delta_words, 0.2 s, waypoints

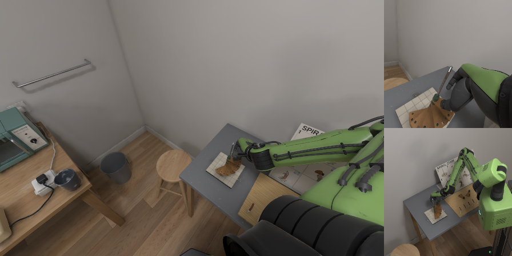R 200 596 412, -19 97 16, 22 -11 97, 18, tips 15 24 124, 15 70 126, 7 43 74, -10 40 66. Base. Head -29 46. Camera 740, 0 72 70, 100 0 0

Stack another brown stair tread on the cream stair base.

R right 5 up 5 near 1 tipaway 1 cw 2 tipright 2 close 1t500500500i500500500m500500500r500500500 B500500500
